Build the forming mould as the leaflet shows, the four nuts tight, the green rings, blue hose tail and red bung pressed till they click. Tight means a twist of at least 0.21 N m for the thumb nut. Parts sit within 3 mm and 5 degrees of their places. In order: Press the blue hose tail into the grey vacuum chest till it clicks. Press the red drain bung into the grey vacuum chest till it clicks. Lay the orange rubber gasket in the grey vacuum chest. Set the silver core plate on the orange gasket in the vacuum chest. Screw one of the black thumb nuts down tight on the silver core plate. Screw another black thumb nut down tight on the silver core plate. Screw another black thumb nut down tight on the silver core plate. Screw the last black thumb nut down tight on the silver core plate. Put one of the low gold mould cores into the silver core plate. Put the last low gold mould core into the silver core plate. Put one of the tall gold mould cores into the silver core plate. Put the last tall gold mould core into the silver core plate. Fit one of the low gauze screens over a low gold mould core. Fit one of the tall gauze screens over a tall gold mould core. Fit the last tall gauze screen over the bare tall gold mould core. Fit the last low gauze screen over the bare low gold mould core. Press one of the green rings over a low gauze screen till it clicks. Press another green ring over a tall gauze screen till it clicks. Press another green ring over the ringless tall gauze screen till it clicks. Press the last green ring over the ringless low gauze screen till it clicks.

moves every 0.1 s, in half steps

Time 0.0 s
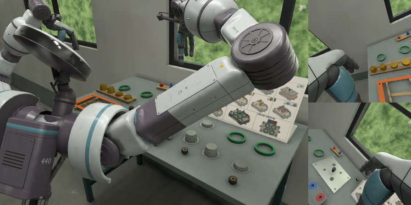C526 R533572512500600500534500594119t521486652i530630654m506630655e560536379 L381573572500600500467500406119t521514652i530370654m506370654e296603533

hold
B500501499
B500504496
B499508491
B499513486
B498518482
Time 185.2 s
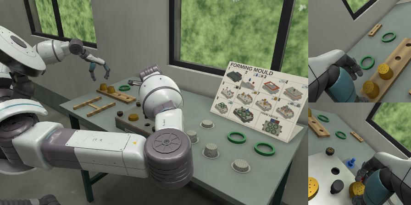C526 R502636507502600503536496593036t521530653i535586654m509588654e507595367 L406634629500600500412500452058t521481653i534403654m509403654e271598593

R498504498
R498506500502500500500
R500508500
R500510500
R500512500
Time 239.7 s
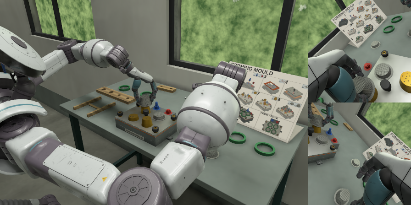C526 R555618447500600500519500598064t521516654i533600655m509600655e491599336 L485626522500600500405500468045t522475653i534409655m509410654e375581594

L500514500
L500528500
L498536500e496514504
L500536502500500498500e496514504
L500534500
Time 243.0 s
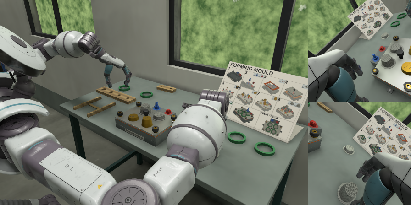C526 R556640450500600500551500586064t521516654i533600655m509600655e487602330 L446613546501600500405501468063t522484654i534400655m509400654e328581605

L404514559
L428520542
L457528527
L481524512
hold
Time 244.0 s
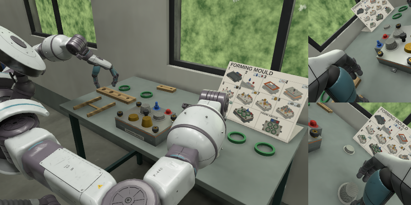C526 R556642450500600500552500586064t521516654i533600655m509600655e487602330 L430618556500600500405500468064t522484654i534400655m509400654e306589604

R498534514
R498536514 L500500500
R497536512
R499536506
R498534502
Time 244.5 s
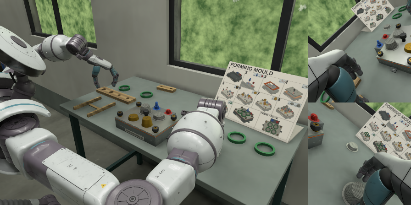C526 R556651453500600500551500586064t521516654i533600655m509600655e488604331 L430618556500600500405500468064t522484654i534400655m509400654e306589604

R500530500
R500520500
hold
hold
hold
Rt500505500i500496500m500496500
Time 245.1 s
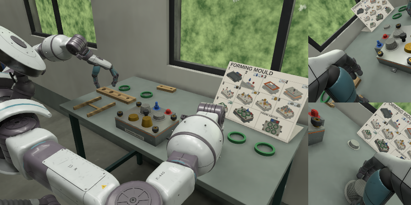C526 R556654453500600500551500586064t521516654i533600655m509600655e488604331 L430618556500600500405500468064t522484654i534400655m509400654e306589604

Rt500508500i500493500m500492500
Rt500511500i500490500m500489500
Rt500511500i500489500m500489500
Rt500499500i500489500m500499500
Rt500503499i500499499m500497498
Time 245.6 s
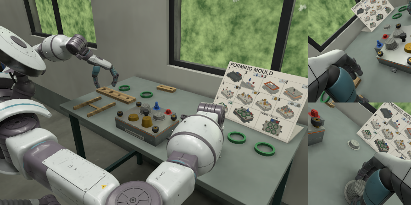C526 R556654453500600500551500586048t521521654i534588656m509591655e488604331 L430618556500600500405500468064t522484654i534400655m509400654e306589604

Rt501511498i499498499m499495498
Rt502519496i499497498m499493497
Rt502518497i499494499m499492498
Rt501518497i500492499m500490498
hold
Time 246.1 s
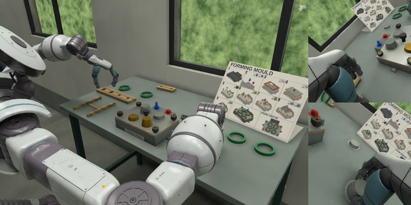C526 R556654453500600500551500586045t522524653i534590655m509590655e488604331 L430618556500600500405500468064t522484654i534400655m509400654e306589604

Ri499491498
Rm500490497
R500490500
R500472500
R489446505500506500500
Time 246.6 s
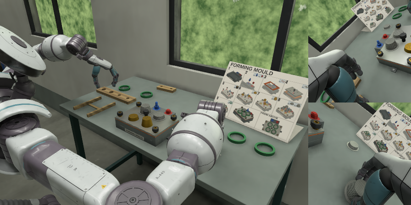C526 R556651453500600500552500586045t522524653i534589654m509590655e488604331 L430618555500600500405500468064t522484654i534400655m509400654e306589604

R470426515500516500500
R445418532500526500500e507480507
R420426545498534500500e512478515
R403438555498540500500e521476528
R396450560498548500500
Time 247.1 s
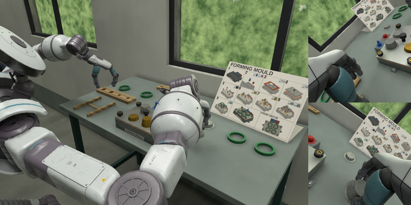C526 R538633463500600500573500568045t522524653i534589654m509590655e490600334 L430618555500600500405500468064t522484654i534400655m509400654e306589604

R392456562500554500500
R390462562500558500500
R388468565498558502500e558462604
R388474565498556502500e558452624
R388482565496550500500e555450637
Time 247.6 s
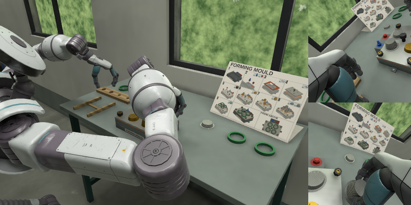C526 R510624478500600502597500524045t522524653i534589654m509590655e502592355 L430618555500600500405500468064t522484654i534400655m509400654e306588604

R392490562496542500500e546450640
R402496557496532500500e530436625
R419506547496524502500e513426601
R441514533496518500500e504438576
R464520520498512500500e503470550
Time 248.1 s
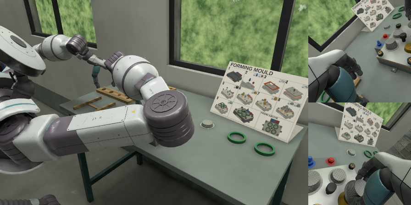C526 R489625490501600500600499500045t522524653i534589654m509590655e508576383 L430618556500600500405500468064t522484654i534400655m509400654e306588604

R483520508498506502500e503494526
R494510503
hold
R498498500500500500500
hold
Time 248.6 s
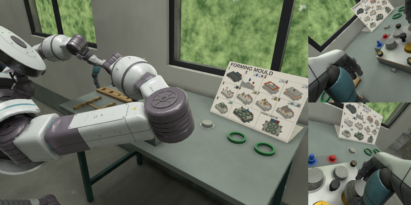C526 R488626491500600500600500498045t522524653i534589654m509590655e508576387 L430618555500600500405500468064t522484654i534400655m509400654e306589604

R500500500
R502508502
R500520502498500500500e501500506
R498532502e497486506
R498534502498500498500e496482504
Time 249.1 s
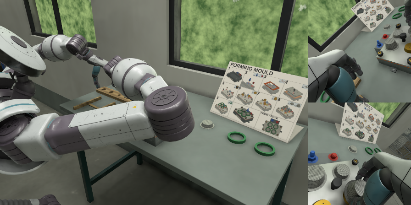C526 R488631491500600499600500498045t522524653i534589654m509590655e508575388 L430618556500600500405500468064t522484654i534400655m509400654e306589604

R500534500e500498502
R500534500e503510506
R502530500
R500524500
R500516500
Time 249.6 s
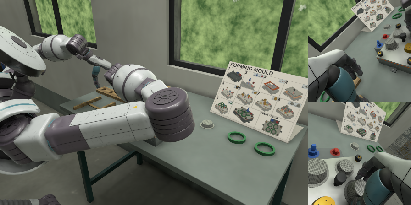C526 R488638491500600498600500498045t522524653i534589654m509590655e509576389 L430618555500600500405500468064t522484654i534400655m509400654e306589604

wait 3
R500502500t500513498i499495499m500493498
Rt500505500i500498500m500498500
Rt500499500i500501500m500501500
hold
Rt500499500i500501500m500501500
Ri500501500
Rt500497500i500503500m500503500
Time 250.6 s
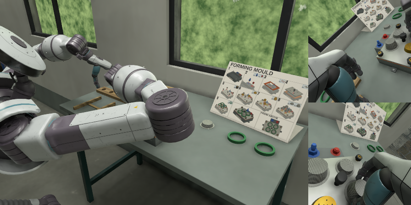C526 R488639491501600498600499498050t521521654i534591655m509592655e509577389 L430618556500600500405500468064t522484654i534400655m509400654e306589604

Rt500496500i500504500m500505500
Rm500504500
Rt500499500i500502500
Rt500501500
Rt500502500
Rm500499500
hold
R500496500 L504500498
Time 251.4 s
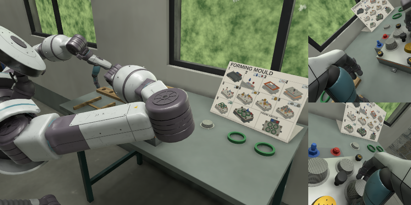C526 R488639491501600498600499498056t521520654i534595655m509596655e509577389 L430618555500600500405500468064t522484654i534400655m509400654e306589604

R500476500 L521502492
R500454500 L545504485500498500500
R504438500e491468489 L578508475e591480508
R516438496500496502500t500499500i500502500m500502500 L603512467500496500500
R549450493500490500500t500496500i500505500m500505500 L620514461
